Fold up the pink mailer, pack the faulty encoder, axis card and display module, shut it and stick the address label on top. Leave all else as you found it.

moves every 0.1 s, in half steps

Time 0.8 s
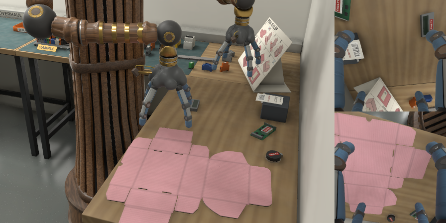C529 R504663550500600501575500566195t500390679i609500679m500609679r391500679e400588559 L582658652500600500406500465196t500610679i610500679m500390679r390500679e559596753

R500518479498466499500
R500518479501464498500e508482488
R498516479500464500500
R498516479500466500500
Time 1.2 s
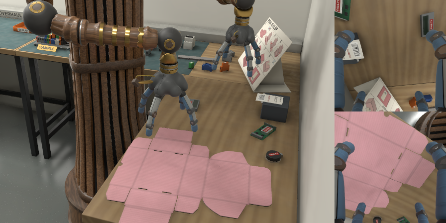C529 R504668545499600500551500586195t500390679i609500679m500609679r391500679e401584557 L582658652500600500406500465196t500610679i610500679m500390679r390500679e559596753

R499518481501466498500
R498518479499464498500
R498516479498464499500
R498516479500466500500
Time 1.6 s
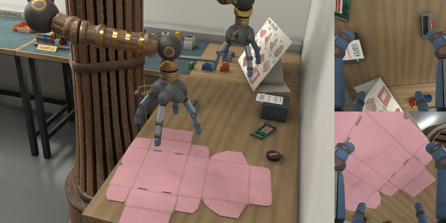C529 R505672540500600500526500597195t500390679i609500679m500609679r391500679e403582556 L582658652500600500406500465196t500610679i610500679m500390679r390500679e559596753

R500516479500466500500
R500518479498464499500
R500518479499464498500e514486494
R498516479501466498500
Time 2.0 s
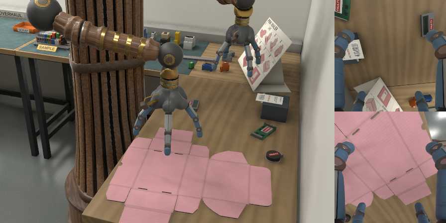C529 R505676534500600500498500600195t500390679i609500679m500609679r391500679e406580554 L582658652500600500406500465196t500610679i610500679m500390679r390500679e559596753

R498516477500466500500
R498518479500466500500
R500516479498464499500
R500516479499464498500
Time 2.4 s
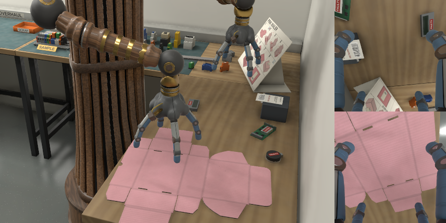C529 R506680530500600500471500596195t500390679i609500679m500609679r391500679e409578554 L582658652500600500406500465196t500610679i610500679m500390679r390500679e559596753

R498516479501466498500
R498516479500466500500
R500518479498464499500
R498512485498474499500
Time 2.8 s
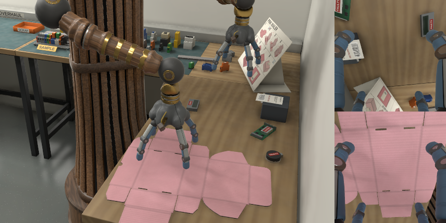C529 R506685525499600501447499585195t500390679i609500679m500609679r391500679e412577555 L582658652500600500406500465196t500610679i610500679m500390679r390500679e559596753

hold
hold
hold
hold
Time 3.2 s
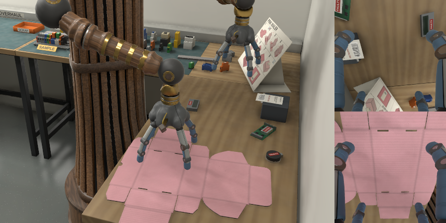C529 R506685524500600500446500584195t500390679i609500679m500609679r391500679e413577555 L582658652500600500406500465196t500610679i610500679m500390679r390500679e559596753

hold
R495498503
hold
hold
R493504502
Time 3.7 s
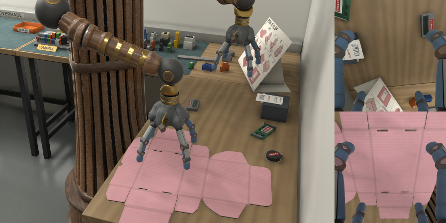C529 R505685524500600500446500584195t500390679i609500679m500609679r391500679e412577555 L582658652500600500406500465196t500610679i610500679m500390679r390500679e559596753

R478532506e495510505
R458560509
R449574511
R451572511
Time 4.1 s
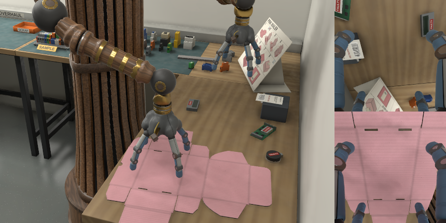C529 R498696526499600500446499584195t500390679i609500679m500609679r391500679e408582557 L582658652500600500406500465196t500610679i610500679m500390679r390500679e559597753

R467556507
R484540504
R495530503
R496524505
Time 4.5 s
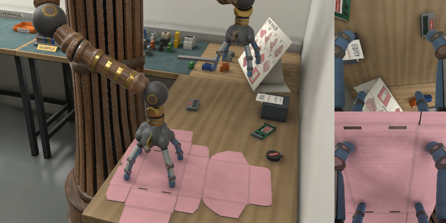C529 R494706526500600500446500584195t500390679i610500679m500610679r390500679e407587560 L582658652500600500406500465196t500610679i610500679m500390679r390500679e559596753

R487520511
R475520522e482508503
R459520534500502500500e460510501
R448520544500504500500t500504501r502503501
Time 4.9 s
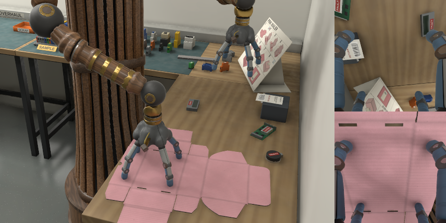C529 R491706529500600500446500584195t500387677i611498678m499610679r388498678e403587559 L582658652500600500406500465196t500610679i610500679m500390679r390500679e559596753

R443520547500504500500t500505502i498503501
R445518547501504498500t500506502i497504501r504504501
R445520547501504498500t500506503r505504502
R448520546501504498500t500506502m502498501
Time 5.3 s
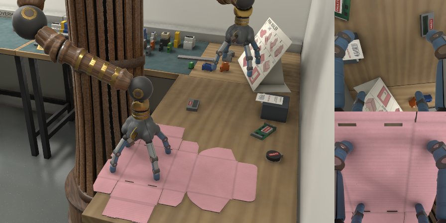C529 R481706538500600500449500586195t500387678i611498678m499611678r388499678e390590560 L582658652500600500406500465196t500610679i610500679m500390679r390500679e559596753

R448520546499504496500t500507503i496504502r505503503
R445522547501504498500i496504502
R445520547502504501500t500508503m503497502r507503503
R445516547502504501500r509504503
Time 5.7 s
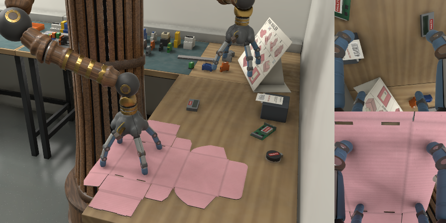C529 R471707546503600499453503588195t500387678i610501679m500610679r385499677e376592564 L582658652500600500406500465196t500610679i610500679m500390679r390500679e559596753

R445514547503504503500t500510503r510505503e459504512
R449514542r511504504
R465512528t500510504
R482512514504500507500t500511504i498500501m500498500r511503504
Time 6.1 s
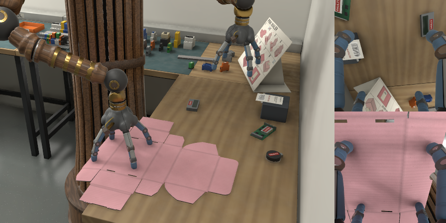C529 R463707553505600498455504589195t500388678i609502679m501610679r387500678e366593566 L582658652500600500406500465196t500610679i610500679m500390679r390500679e559596753

hold
Rt500511504i499499501r511503504
Rt500512503i499499500r512503503
R491494504t500512504m499498500r512503504
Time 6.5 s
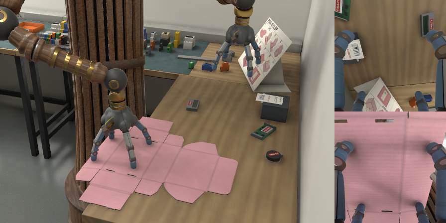C529 R463707553505600498455504589195t500388678i609501679m502610679r388501678e365593566 L582658652500600500406500465196t500610679i610500679m500390679r390500679e559596753

R496452501504502507500i499499500r513502504
R508414494503510505500m499500500
R525398486503520503500t500495499i501499500m499502500r496498499
R535398479501526502500t500491497r491497498
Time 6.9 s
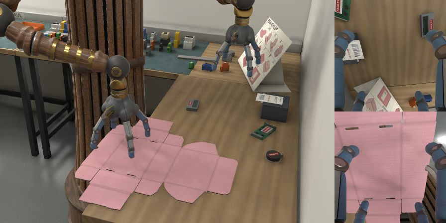C529 R465692552502600499462502593190t500399682i609500679m500609679r400503682e365588562 L582658652500600500406500465196t500610679i610500679m500390679r390500679e559596753

R539400478501528502500r491498497
R540400476501530502500t500495498r495499498
R538400475502530501500
R539400478500528500500
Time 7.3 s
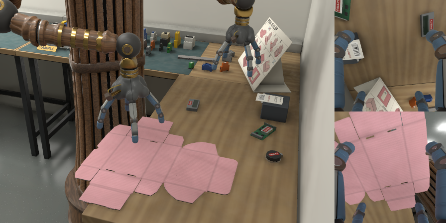C529 R474670546501600500483500599195t500390679i609500679m500610679r391500679e370583557 L582658652500600500406500465196t500610679i610500679m500390679r390500679e559596753

R538402475500528500500
R538402475500530500500
R540400476502530501500
R540400476502528501500
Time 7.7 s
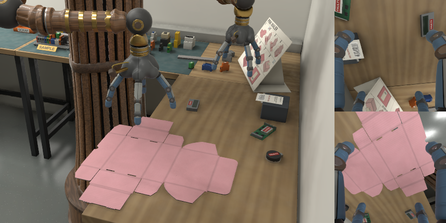C529 R483649541501600500506500600195t500390679i609500679m500610679r391500679e378577552 L582658652500600500406500465196t500610679i610500679m500390679r390500679e559596753

R538402475499528502500e547456472
R537402477499528502500e545454473
R537402477500528500500e548454476
R537402477500528500500e550454479
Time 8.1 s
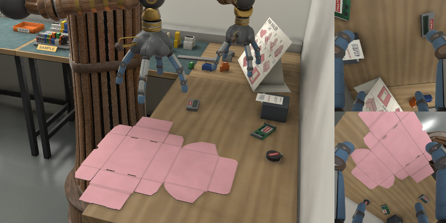C529 R492628536500600500527500596195t500390679i609500679m500610679r391500679e388567547 L582658652500600500406500465196t500610679i610500679m500390679r390500679e559596753

R537402477500528500500e552448479
R530422481500524500500e541446480
R515460492e520462487
hold
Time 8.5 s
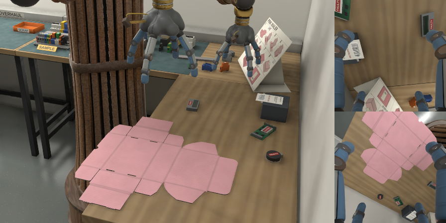C529 R499612532500600500542500591195t500390679i609500679m500610679r391500679e396557543 L582658652500600500406500465196t500610679i610500679m500390679r390500679e559596753

hold
hold
hold
hold
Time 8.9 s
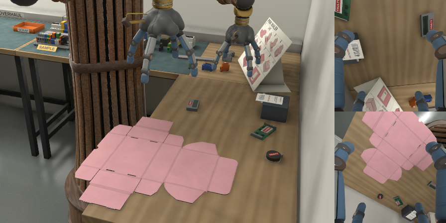C529 R498612532500600500542500591195t500390679i609500679m500610679r391500679e396557543 L582658652500600500406500465196t500610679i610500679m500390679r390500679e559596753

B499497502
B498492507
B496485512
B495478517
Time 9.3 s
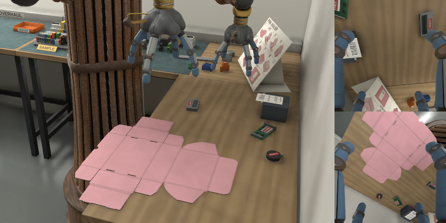C529 R499612533500600500540500592195t500390679i609500679m500610679r391500679e395557542 L580658654499600500407500463196t500610679i610500679m500390679r390500679e555596755

B493471522
B492466527
B490460531
B490455535
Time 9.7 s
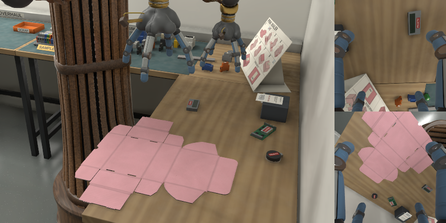C529 R495612536500600500533500594195t500390679i609500679m500610679r391500679e392557537 L566658663500600500410500456196t500610679i610500679m500390679r390500679e534596762

B489450539
B488446543
B487442546
B487438549
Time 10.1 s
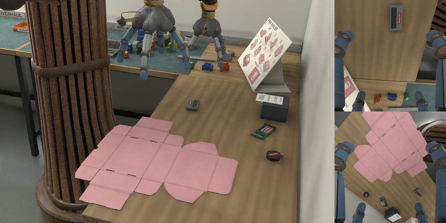C529 R491612540500600500520500598195t500390679i609500679m500610679r391500679e388557528 L545658676500600500417500445196t500610679i610500679m500390679r390500679e500596770

B486435551
B486433553
B486431554
B485430555
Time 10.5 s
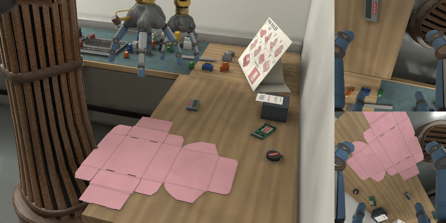C529 R485612545500600500504500600195t500390679i609500679m500610679r391500679e385557516 L516658688500600500427500432196t500610679i610500679m500390679r390500679e457596773

B485429556
B485429556
B485430555
B485432554
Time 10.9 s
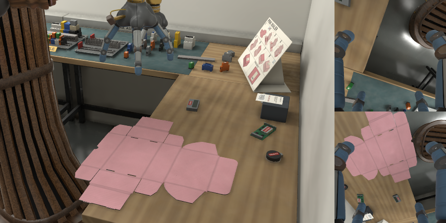C529 R477612549500600500487500599195t500390679i609500679m500610679r391500679e384557504 L484658695500600500439500421196t500610679i610500679m500390679r390500679e411596769

B486434553
B487436551
B487439548
B487443545
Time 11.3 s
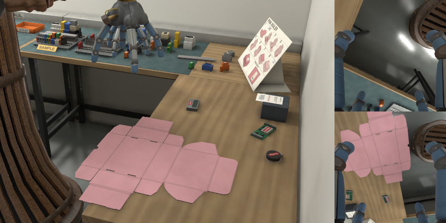C529 R470612552500600500472500596195t500390679i609500679m500610679r391500679e386557493 L454658697500600500452500412196t500610679i610500679m500390679r390500679e371596759

R496498499 B488447541
B489452538
B490457534
B491462530
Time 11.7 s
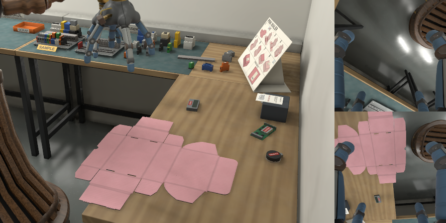C529 R464612553500600500461500592195t500390679i609500679m500610679r391500679e387557484 L431658695500600500463500407196t500610679i610500679m500390679r390500679e341596747

B493468525
B494474521
B495481516
B497487510
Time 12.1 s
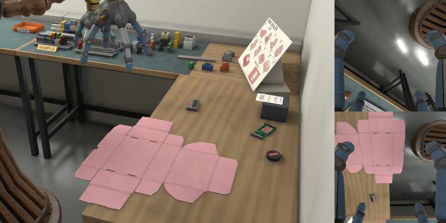C529 R461612553500600500455500589195t500390679i609500679m500610679r391500679e389557480 L419658692500600500469500405196t500610679i610500679m500390679r390500679e326596738

B498493505
hold
hold
hold
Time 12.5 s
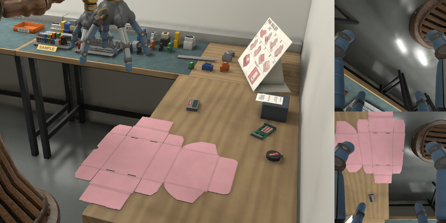C529 R461612553500600500454500589195t500390679i609500679m500610679r391500679e389557479 L417658692500600500470500405196t500610679i610500679m500390679r390500679e323596737

hold
hold
hold
hold
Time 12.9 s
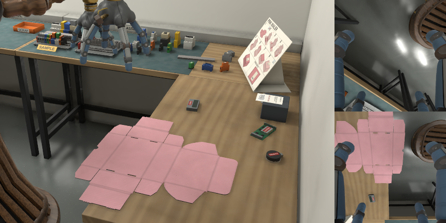C529 R461612553500600500454500589195t500390679i609500679m500610679r391500679e389557479 L417658692500600500470500405196t500610679i610500679m500390679r390500679e323596737

L500498500500498500500
L502500499498496499500
L505500497496492499500
L507498498496490499500
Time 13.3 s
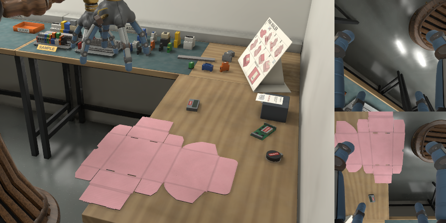C529 R461612553500600500454500589195t500390679i609500679m500610679r391500679e389557479 L418658692500600499472499404196t500610679i610500679m500390679r390500679e323598736

L511498497494488498500
L514498496493484496500
L516498496493480496500e502528471
L518498497492478498500e505532468
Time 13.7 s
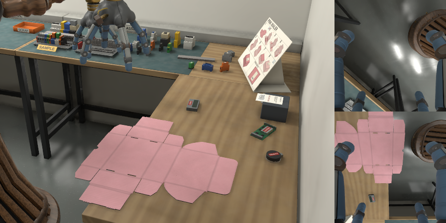C529 R461612553500600500454500589195t500390679i609500679m500610679r391500679e389557479 L422658692502600493485494401196t500610679i610500679m500390679r390500679e323602732

L519498497490476497500e505532466
L521498498488474499500e504532464
L523498498486470498500e507534460
L525498499484468498500e506536456
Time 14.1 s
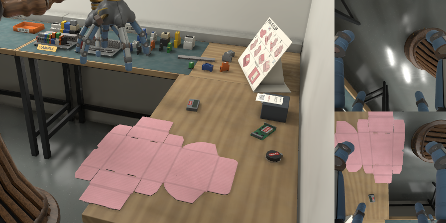C529 R461612553500600500454500589195t500390679i609500679m500610679r391500679e389557479 L427658691505599485505485401196t500610679i610500679m500390679r390500679e323609724

L525498501484468498500e507536452
L525498501484466498500e510536451
L525498501482464499500e513536447
L525498501479462500500e514536444
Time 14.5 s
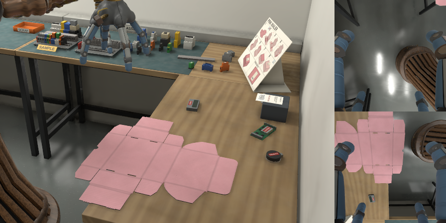C529 R461612553500600500454500589195t500390679i609500679m500610679r391500679e389557479 L434658691511596474530471409196t500610679i610500679m500390679r390500679e324617713

L524498503477462500500e516534442
L524500503477462500500e517534440
L524500505477460502500e520532437
L522500504474460503500e522528436
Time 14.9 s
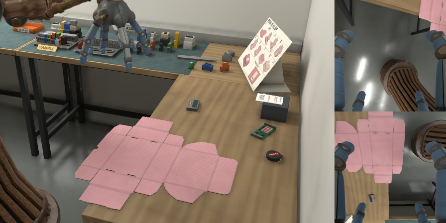C529 R461612553500600500454500589195t500390679i609500679m500610679r391500679e389557479 L440658692520590461555457429196t500610679i610500679m500390679r390500679e327624699

L520500503472462503500e524526436
L518500501472462505500e526524435
L518500501470462504500e528522435
L518502501470462504500e528520437
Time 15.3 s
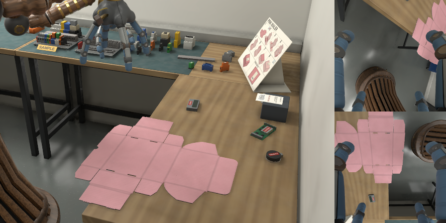C529 R461612553500600500454500589195t500390679i609500679m500610679r391500679e389557479 L445658692531580449574446459196t500610679i610500679m500390679r390500679e333629685

L516504502470464504500e530516438
L513502499467466505500e532512438
L511502497467466505500e531510442
L511504497467468505500e530508444
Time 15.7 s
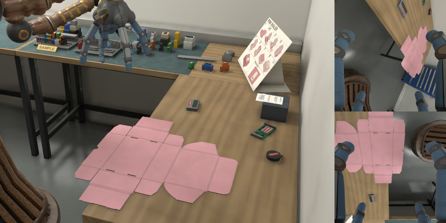C529 R461612553500600500454500589195t500390679i609500679m500610679r391500679e389557479 L450658692543568440582443495196t500610679i610500679m500390679r390500679e340633670

L511502497470472504500e531504448
L512502493470474504500e530502452
L510502493469474506500
L508502492470476504500
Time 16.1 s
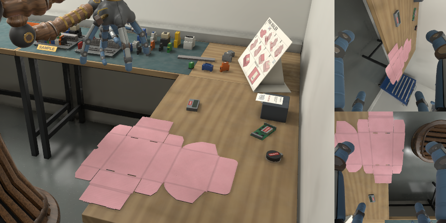C529 R461612553500600500454500589195t500390679i609500679m500610679r391500679e389557479 L453659691554554436582449526196t500610679i610500679m500390679r390500679e347633659

L508502492472478503500
L508502492474482503500e521498470
L507502491474484503500e514498479
L505500491476486504500e520496474
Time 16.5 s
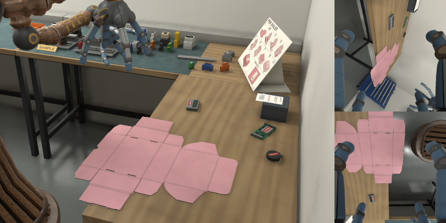C529 R461612553500600500454500589195t500390679i609500679m500610679r391500679e389557479 L456659690563541434577459548196t500610679i610500679m500390679r390500679e353633650

L507500491479486502500e522494473
L506498493481488501500e519494476
L504498493485490502500
L502498492487492501500
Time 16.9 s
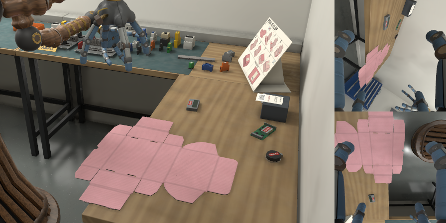C529 R461612553500600500454500589195t500390679i609500679m500610679r391500679e389557479 L458659689569532435573468561196t500610679i610500679m500390679r390500679e358631644

L502498494489494501500
L501498496492496500500
hold
L499498498498500499500
